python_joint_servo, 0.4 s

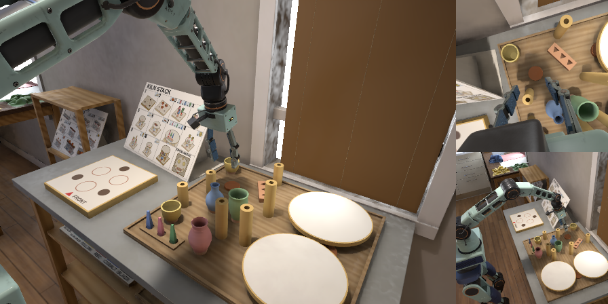R joints 3 59 17 70 -25 42 21, 707 75 127, 22 -1 -97, 1 -100 1, 68. Torso joints 427. Base. Camera 55 -403 539, 73 52 -44, 59 -81 2
arm.servo_j([0.045, 1.022, 0.299, 1.230, -0.429, 0.725, 0.375])
arm.gripper.move(0.068)
torso.move(0.427)
base.move(0.000, 0.000, 0.000)

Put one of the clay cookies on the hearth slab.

arm.servo_j([0.049, 1.152, 0.284, 1.105, -0.438, 0.693, 0.339])
